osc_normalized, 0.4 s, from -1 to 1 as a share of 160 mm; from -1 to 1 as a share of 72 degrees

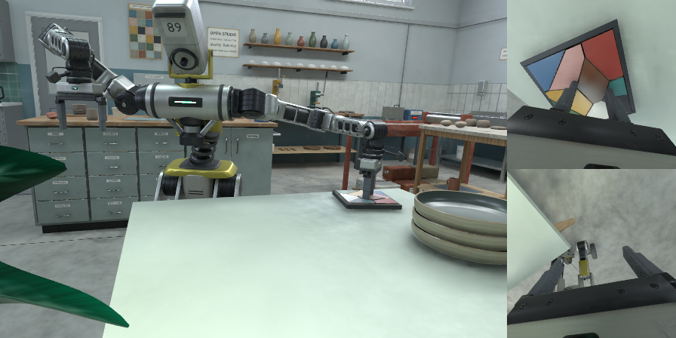R 325 -240 240, 0 0 -100, 0 -100 0, 110. L 142 628 36, 0 0 -100, 90 -43 0, 51. Base. Camera 1242 349 341, -97 -9 -21, -10 99 3

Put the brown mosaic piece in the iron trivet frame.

[0.000, 0.000, 0.000, 0.000, 0.000, 0.000, -1.00, -0.001, -0.002, -0.003, 0.000, 0.000, 0.000, -0.19, 0.000, 0.000, 0.000]
